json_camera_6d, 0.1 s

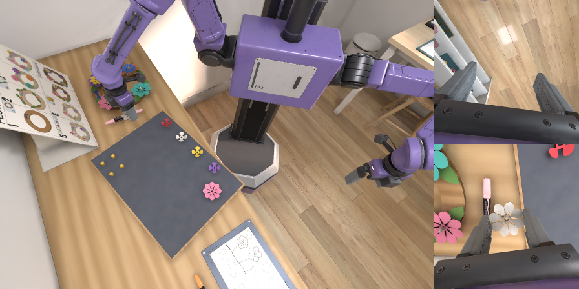R -333 -121 809, -5 48 87, 71 63 -31, 52. L 487 121 707, -5 48 88, 100 8 2, 94. Base. Camera 739, 6 -48 -88
{"right": {"position": [-0.333, -0.121, 0.809], "rotation": [0.703, -0.606, 0.372, 0.710, 0.631, -0.312], "gripper": 0.052}, "left": {"position": [0.487, 0.121, 0.707], "rotation": [0.064, -0.876, 0.478, 0.996, 0.082, 0.017], "gripper": 0.094}, "base": [0.000, 0.000, 0.000]}

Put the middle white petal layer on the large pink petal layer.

{"right": {"position": [-0.389, -0.165, 0.830], "rotation": [0.644, -0.651, 0.401, 0.762, 0.590, -0.266], "gripper": 0.050}, "left": {"position": [0.487, 0.121, 0.707], "rotation": [0.064, -0.876, 0.478, 0.997, 0.082, 0.016], "gripper": 0.094}, "base": [0.000, 0.000, 0.000]}
